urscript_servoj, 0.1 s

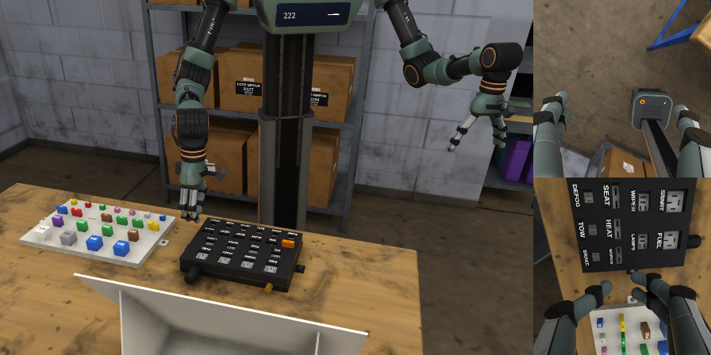R joints 10 25 83 22 -89 26, 488 -412 78, 8 -4 -100, 87 -48 9, 23, tips 0 -21 146, 12 19 147, -12 19 146. L joints 22 20 93 21 -115 91, 511 353 204, 0 0 -100, 0 -100 0, 126, tips 0 75 145, 12 -74 147, -12 -74 147. Torso joints 916. Base. Camera 1396 -466 678, -85 22 -48, 24 97 1
servoj([0.1805, 0.4353, 1.4439, 0.3916, -1.5554, 0.4456]) # right
rq_move(209) # right
set_thumb([0.000, -0.021, 0.146]) # right
set_index([0.012, 0.019, 0.147]) # right
set_middle([-0.012, 0.019, 0.146]) # right
servoj([0.3835, 0.3538, 1.6262, 0.3642, -2.0057, 1.5925]) # left
rq_move(0) # left
set_thumb([0.000, 0.075, 0.145]) # left
set_index([0.012, -0.074, 0.147]) # left
set_middle([-0.012, -0.074, 0.147]) # left
set_torso([0.916])
set_base([0.000, 0.000, 0.0000])

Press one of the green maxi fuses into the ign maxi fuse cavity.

servoj([0.1054, 0.5733, 1.4547, 0.5336, -1.5003, 0.4386]) # right
set_thumb([0.000, -0.020, 0.145]) # right
set_index([0.012, 0.018, 0.146]) # right
servoj([0.3838, 0.3533, 1.6250, 0.3626, -2.0050, 1.5916]) # left
